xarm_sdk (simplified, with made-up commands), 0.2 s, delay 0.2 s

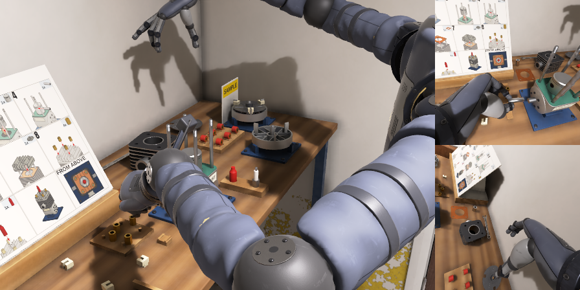R 653 -325 1093, 0 0 -100, 85 52 0, 84, tips 11 -9 123, 21 90 125, 3 90 125, -18 145 97, -38 123 86. L 544 111 896, -8 -59 -80, -99 14 0, 0, tips 15 -36 124, 17 -57 125, 6 -45 63, -10 -42 56, -22 -42 51. Base. Camera 225 841 1380, 24 -88 -42, -97 -26 -1
right.set_servo_cartesian([652.8, -324.7, 1093.0, -179.9, 0.2, 121.2])
right.set_gripper_position(745)
right.move_thumb(11.0, -8.8, 123.3)
right.move_index(20.5, 90.3, 125.5)
right.move_middle(3.4, 90.3, 125.5)
right.move_ring(-17.9, 145.0, 97.0)
right.move_little(-38.5, 123.1, 85.6)
left.set_servo_cartesian([543.8, 110.9, 895.6, 180.0, -36.5, -97.8])
left.set_gripper_position(0)
left.move_thumb(14.6, -36.4, 124.2)
left.move_index(17.0, -56.6, 125.5)
left.move_middle(6.4, -44.8, 63.0)
left.move_ring(-10.1, -42.1, 56.2)
left.move_little(-22.0, -41.6, 50.6)
base.move(0.0, 0.0, 0.0)

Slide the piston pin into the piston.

right.set_servo_cartesian([652.9, -324.8, 1093.2, -180.0, 0.2, 121.2])
right.set_gripper_position(743)
right.move_index(20.5, 91.1, 125.1)
right.move_middle(3.7, 90.5, 125.2)
right.move_ring(-17.8, 144.6, 97.1)
right.move_little(-39.2, 124.7, 83.1)
left.set_servo_cartesian([543.0, 71.8, 945.6, 180.0, -37.8, -98.5])
left.move_thumb(20.1, -64.5, 112.2)
left.move_index(20.9, -29.6, 111.4)
left.move_middle(6.3, -44.8, 62.9)
left.move_ring(-10.2, -42.3, 56.1)
left.move_little(-21.4, -41.2, 50.8)
